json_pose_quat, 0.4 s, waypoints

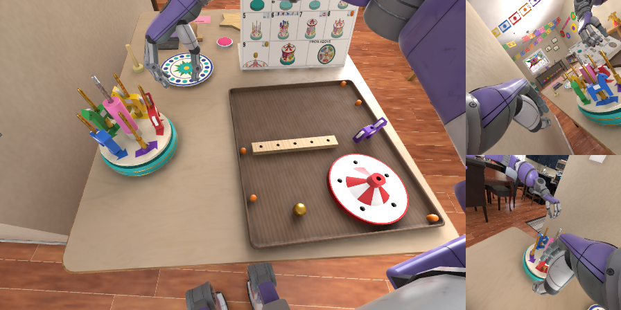R 532 -22 949, -24 1 -97, 6 100 0, 46, tips 15 17 125, 21 77 125, 4 78 126, -12 78 122. L 518 362 909, 43 -24 -87, -76 42 -50, 10, tips 15 -34 125, 21 -60 126, 4 -59 125, -12 -60 122. Base. Head -18 59. Camera 174 -21 1205, 48 -16 -86, -31 -95 0
{"right": {"position": [0.532, -0.022, 0.949], "rotation": [0.120, -0.028, -0.992, -0.001], "gripper": 0.046, "thumb": [0.015, 0.017, 0.125], "index": [0.021, 0.077, 0.125], "middle": [0.004, 0.078, 0.126], "ring": [-0.012, 0.078, 0.122]}, "left": {"position": [0.518, 0.362, 0.909], "rotation": [0.130, -0.488, 0.834, -0.223], "gripper": 0.010, "thumb": [0.015, -0.034, 0.125], "index": [0.021, -0.060, 0.126], "middle": [0.004, -0.059, 0.125], "ring": [-0.012, -0.060, 0.122]}, "base": [0.000, 0.000, 0.000], "head": [-0.318, 1.036]}

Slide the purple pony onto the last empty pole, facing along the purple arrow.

{"right": {"position": [0.484, -0.167, 0.917], "rotation": [0.120, -0.228, -0.966, -0.029], "gripper": 0.045, "index": [0.021, 0.076, 0.125], "middle": [0.004, 0.077, 0.126]}, "left": {"rotation": [0.130, -0.488, 0.834, -0.222], "thumb": [0.015, -0.034, 0.124], "middle": [0.004, -0.060, 0.125], "ring": [-0.012, -0.061, 0.122]}, "base": [0.000, 0.000, 0.001]}
